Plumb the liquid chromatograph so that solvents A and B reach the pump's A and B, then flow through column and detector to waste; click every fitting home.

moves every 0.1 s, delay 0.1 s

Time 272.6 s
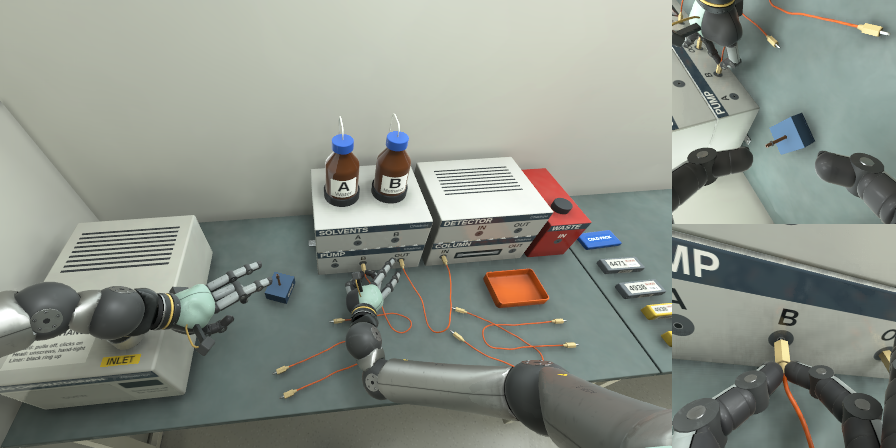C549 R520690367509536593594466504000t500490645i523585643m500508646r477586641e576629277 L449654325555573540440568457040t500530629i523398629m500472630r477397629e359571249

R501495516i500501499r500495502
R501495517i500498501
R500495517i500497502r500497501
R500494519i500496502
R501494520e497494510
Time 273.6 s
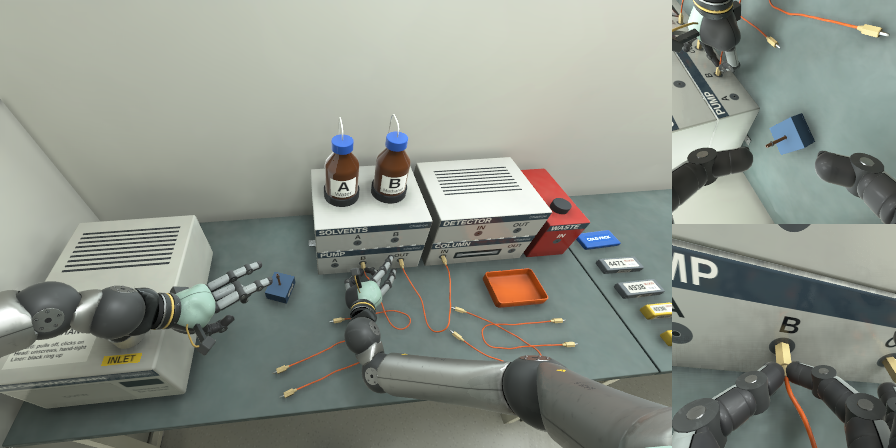C549 R520690369509537592594466504000t500491644i523582643m500509646r477578645e575629279 L449655325555573540440568457040t500530629i523398629m500472630r477397629e359571250

R502499498i500497501
hold
hold
R502499499m500466479
R502499498t500513493i500506497m500477487r500506497 L502500499
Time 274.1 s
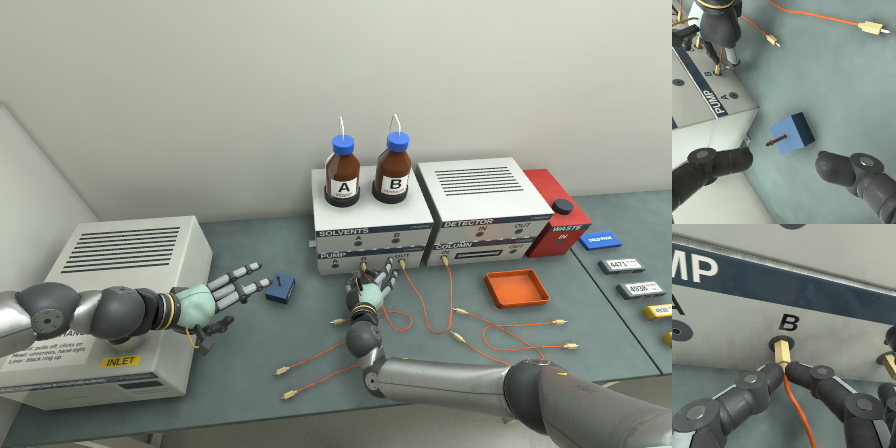C549 R520690367509536593594466504000t500491644i523578645m500508646r477578645e576629277 L449655324555573540440568457040t500530629i523398629m500472630r477397629e359571249

Rt500495499i500514492m500500497r500514493 L508503501496497501500
R501499498t500483500i500521487m500516500r500519489 L517507503491492502500
R501496494t500482500i500515490m500520500r500514491 L529513507484485503500
R502492489t500484501i500510493m500519502r500511492 L539519510478479505500e534517563
R503487482t500492501i500507495m500509501r500508493 L546522513476474507500e550518575
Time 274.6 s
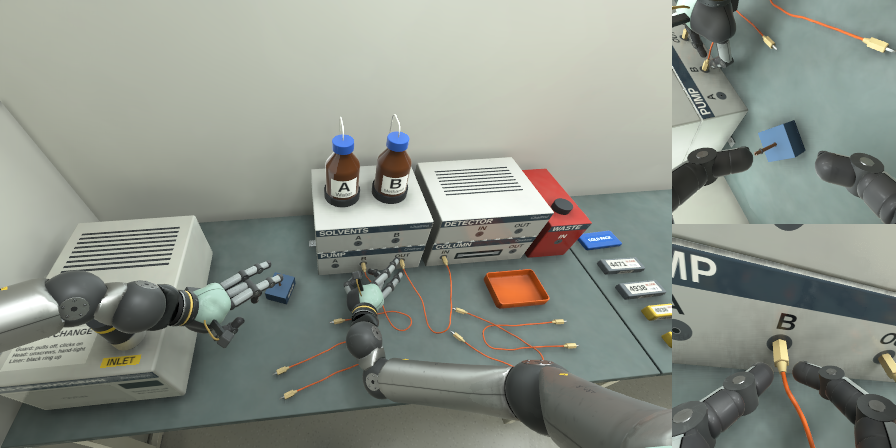C549 R521688365509536593594466504027t500477644i523597633m500522646r477596635e578629277 L458660327547582533448556436040t500530629i523398629m500472630r477397629e368577267

R504482477m500502500 L547523514477472509500e563518573
R509477472499497501500e525500486 L549523512478471510500e575518567
R515472468498494503500m500499500r500501499e540497475 L550523512480469511500e585516559
R526468467497490506500e562483477 L548525511483469512500e589514546
R533466466496486508500e578462485 L546526510485471512500
